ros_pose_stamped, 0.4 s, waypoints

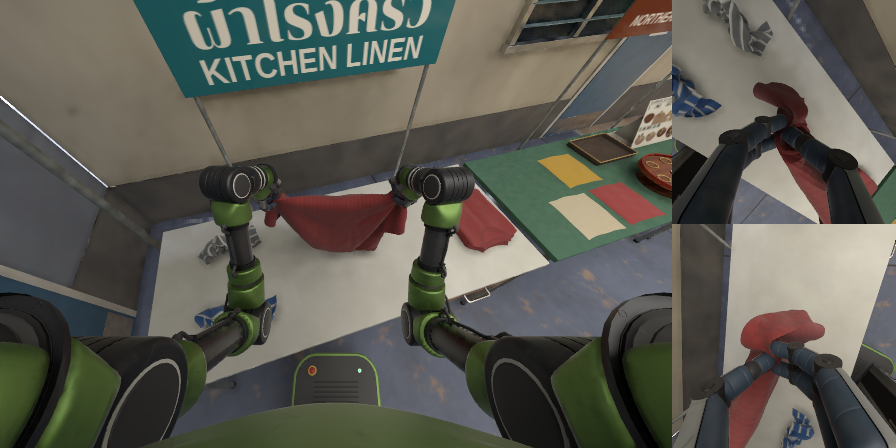R 565 -194 1251, 33 -5 -94, -81 -53 -26, 0, tips 0 -18 142, 12 -6 142, -12 -7 143. L 567 196 1250, 32 4 -95, 81 -53 25, 0, tips 0 6 144, 12 -5 148, -12 -12 144. Base. Head 0 55. Camera 113 4 1772, 57 0 -82, 0 -100 0
right_pose: {position: {x: 0.5652, y: -0.1938, z: 1.2511}, orientation: {x: -0.860, y: 0.483, z: -0.157, w: 0.061}}
right_gripper: {position: 0.0000}
right_thumb: {thumb_x: 0.0000, thumb_y: -0.0176, thumb_z: 0.1417}
right_index: {index_x: 0.0115, index_y: -0.0063, index_z: 0.1425}
right_middle: {middle_x: -0.0115, middle_y: -0.0074, middle_z: 0.1426}
left_pose: {position: {x: 0.5667, y: 0.1962, z: 1.2504}, orientation: {x: 0.862, y: 0.479, z: 0.154, w: 0.061}}
left_gripper: {position: 0.0000}
left_thumb: {thumb_x: 0.0000, thumb_y: 0.0056, thumb_z: 0.1441}
left_index: {index_x: 0.0115, index_y: -0.0048, index_z: 0.1480}
left_middle: {middle_x: -0.0115, middle_y: -0.0115, middle_z: 0.1438}
base: {forward: 0.0000, left: 0.0000, turn_left: 0.000}
head: {pan: 0.000, tilt: 0.959}

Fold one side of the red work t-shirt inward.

right_pose: {position: {x: 0.5611, y: -0.1963, z: 1.2527}, orientation: {x: -0.859, y: 0.483, z: -0.157, w: 0.062}}
right_thumb: {thumb_x: 0.0000, thumb_y: 0.0043, thumb_z: 0.1305}
right_index: {index_x: 0.0115, index_y: -0.0224, index_z: 0.1323}
right_middle: {middle_x: -0.0115, middle_y: -0.0242, middle_z: 0.1314}
left_pose: {position: {x: 0.5631, y: 0.1942, z: 1.2525}, orientation: {x: 0.862, y: 0.479, z: 0.156, w: 0.060}}
left_thumb: {thumb_x: 0.0000, thumb_y: -0.0065, thumb_z: 0.1376}
left_index: {index_x: 0.0115, index_y: 0.0123, index_z: 0.1396}
left_middle: {middle_x: -0.0115, middle_y: -0.0102, middle_z: 0.1427}
base: {forward: -0.0546, left: -0.0473, turn_left: 0.041}
head: {pan: -0.001, tilt: 0.957}
